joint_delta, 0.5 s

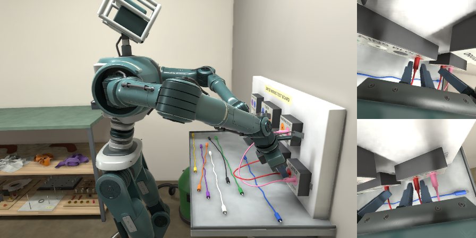R joints 97 54 -119 97 -105 34 -123, 571 -259 104, 51 23 -83, -1 -96 -27, 19. L joints 89 -6 -112 68 -118 43 -81, 568 -153 104, 52 -34 -78, 0 -92 40, 20. Torso joints 470. Base. Camera 262 -964 507, -4 96 -29, 100 3 -4

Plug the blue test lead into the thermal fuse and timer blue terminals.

R530548496579458537553503 L526530503590465537575501 B500500500
